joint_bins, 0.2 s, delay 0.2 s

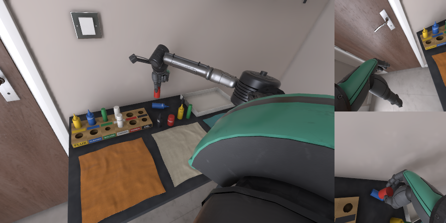R joints 57 74 -50 85 45 -75 67, 536 -556 137, 0 -1 -100, 58 -81 1, 23, tips 15 28 125, 24 65 125, 6 66 126, -10 43 56, -22 42 51. L joints 73 39 -65 124 43 -98 71, 461 64 192, 0 0 -100, -100 0 0, 96, tips 15 12 123, 21 -106 124, 4 -106 125, -13 -107 122, -28 -104 102. Torso joints 259. Base. Head -50 35. Camera 104 -68 523, 45 -63 -63, -76 -64 8

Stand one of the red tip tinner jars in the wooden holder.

129 121 128 136 123 122 130 22 128 128 128 128 128 128 128 128 128 128 128 128 128 128 128 128 128 128 128 128 128 128 255 128 128 128 128 128 128 128 128 128 128 128 128 128 128 128 128 128 128 128 128 128
